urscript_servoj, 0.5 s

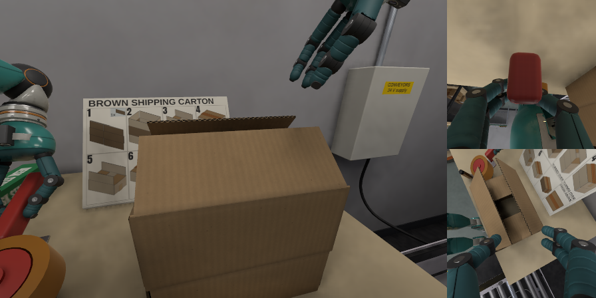R joints 81 64 -47 106 -78 82 -110, 465 -123 314, 13 43 -89, 98 -17 6, 66, tips 0 -42 145, 12 41 147, -12 41 147. L joints 80 60 -86 63 -61 99 -53, 432 332 110, -54 -19 -82, 34 -94 0, 16, tips 0 16 145, 12 -16 146, -12 -17 147. Torso joints 484. Base. Head 0 20. Camera 202 0 300, 94 0 -34, 0 -100 0
servoj([1.4163, 1.1144, -0.8217, 1.8415, -1.3573, 1.4328, -1.9219]) # right
rq_move(121) # right
set_thumb([0.000, -0.042, 0.145]) # right
set_index([0.012, 0.041, 0.147]) # right
set_middle([-0.012, 0.041, 0.147]) # right
servoj([1.3934, 1.0462, -1.4966, 1.0999, -1.0590, 1.7309, -0.9302]) # left
rq_move(223) # left
set_thumb([0.000, 0.016, 0.145]) # left
set_index([0.012, -0.016, 0.146]) # left
set_middle([-0.012, -0.017, 0.147]) # left
set_torso([0.484])
set_base([0.000, 0.000, 0.0000])
set_head([-0.0012, 0.3500])

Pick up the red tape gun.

servoj([1.4136, 1.1141, -0.8225, 1.8424, -1.3576, 1.4316, -1.9218]) # right
rq_move(122) # right
set_middle([-0.012, 0.040, 0.147]) # right
servoj([1.4661, 1.2421, -1.4777, 1.4612, -0.9116, 1.7826, -0.7248]) # left
rq_move(254) # left
set_thumb([0.000, -0.007, 0.133]) # left
set_index([0.012, 0.002, 0.139]) # left
set_middle([-0.012, 0.003, 0.139]) # left
